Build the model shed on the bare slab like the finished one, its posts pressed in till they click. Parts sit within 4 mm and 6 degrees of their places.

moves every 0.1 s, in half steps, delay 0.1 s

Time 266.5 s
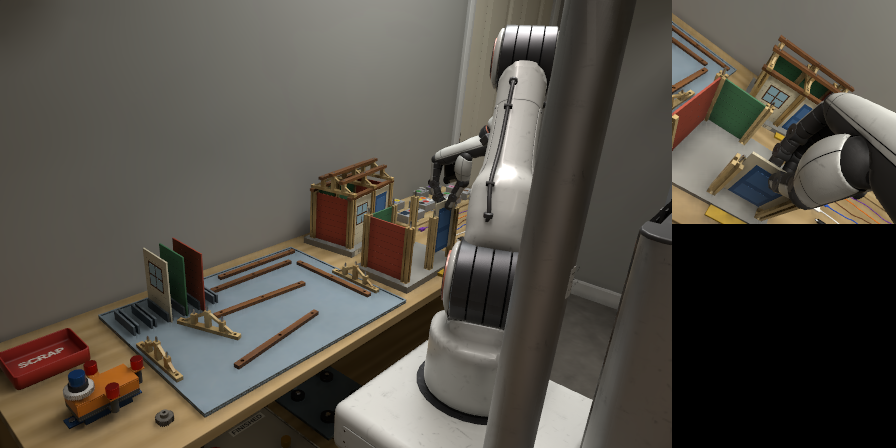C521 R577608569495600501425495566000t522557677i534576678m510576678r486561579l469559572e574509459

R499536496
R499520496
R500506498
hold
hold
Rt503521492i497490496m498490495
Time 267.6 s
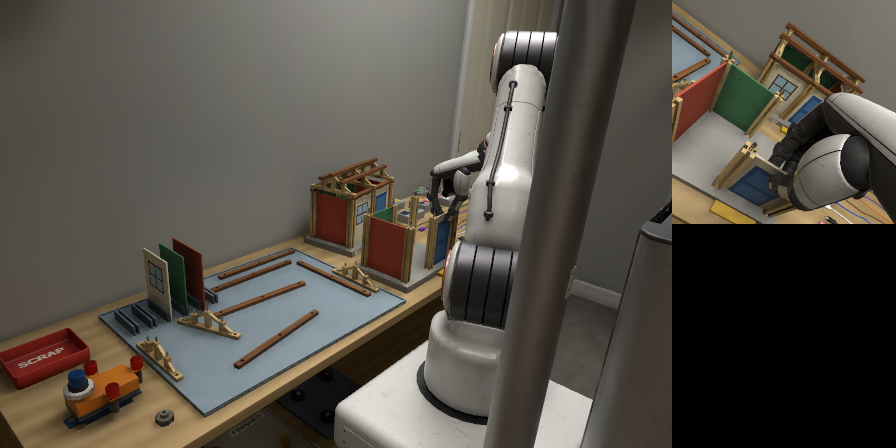C521 R577614569495600501425496566002t522555677i534578678m510578678r486561579l469559572e575511461

Rt500495500i500506500m500506500r500499502l500499502
Rt500493500i500506500m499506500r500496504
Rr500498509l500499506
Rr500499506l502496506
Rr500500504l501498507
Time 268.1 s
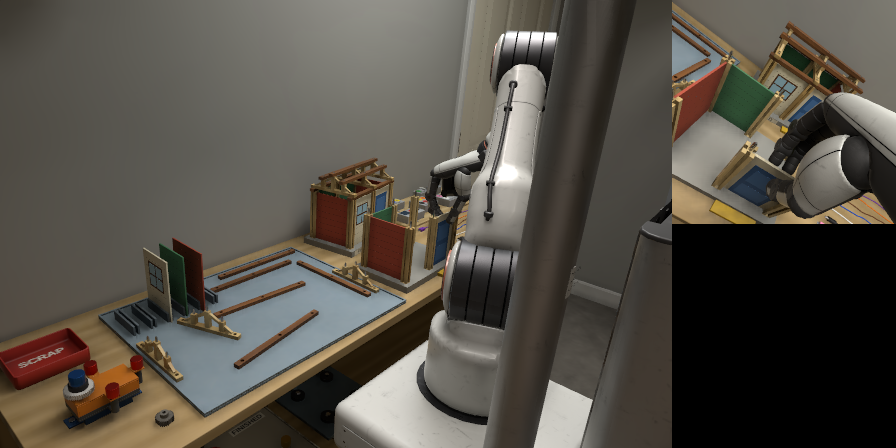C521 R577614569495600501425496566016t521548677i534585678m509585678r486558587l470556579e575511461

Rr500500503l501499506
Rr500500503
Rr500500503
R500492498r500500503l500500501
R500480498r500500503
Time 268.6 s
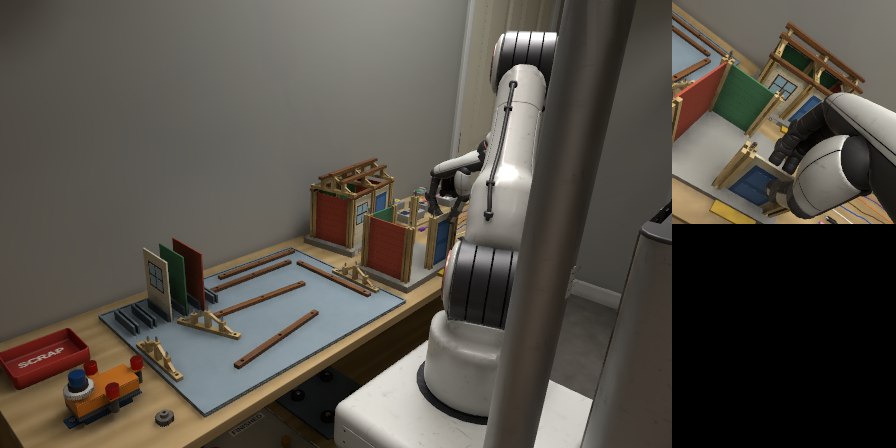C521 R577613569495600501425496566016t521547677i534585678m509585678r486557592l469556584e575511460

R495468497
R482452489500498500500
R463442482500496500500
R436442470500490500500
R414454459500484500500
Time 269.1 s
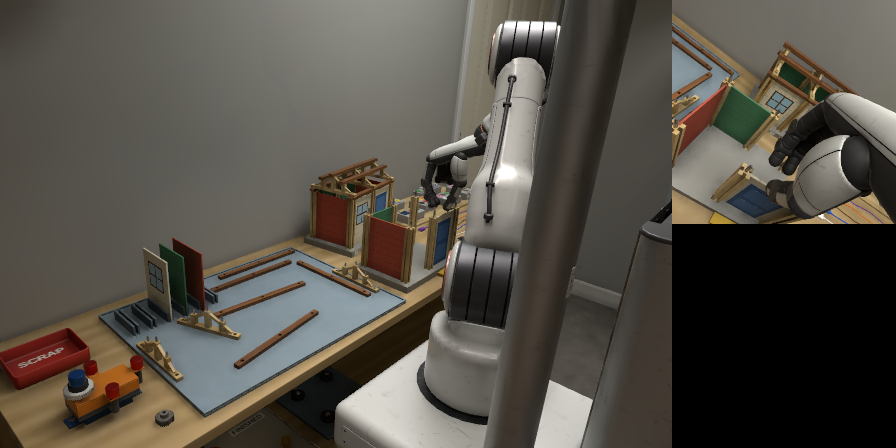C521 R566600565495600502422495562016t521547677i534585678m509585678r486557594l469556584e570505454

R395466450500476498500
R384472446500472498500
R380478445498468500500
R379484443498466502500
R379488443500464500500
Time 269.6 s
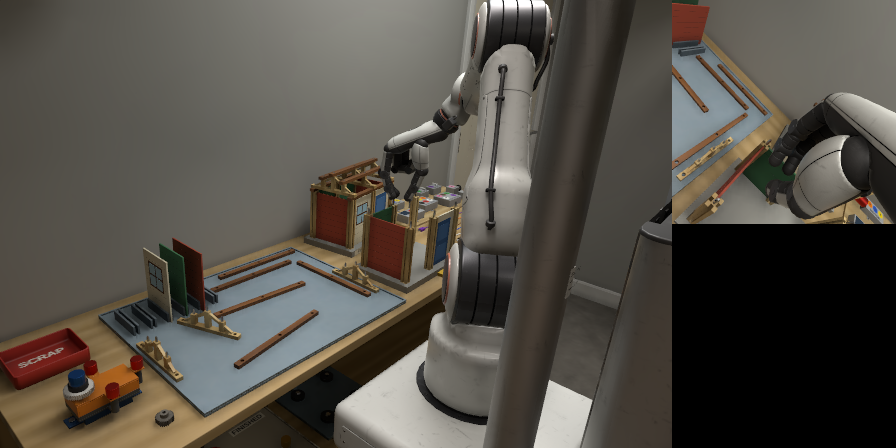C521 R534594551497600501407497537016t521547677i534585678m509585678r486557594l469556584e560500445

R377492441500460500500
R377494443498460502500
R378498445498460502500
R377500443498458500500
R377500443498456500500
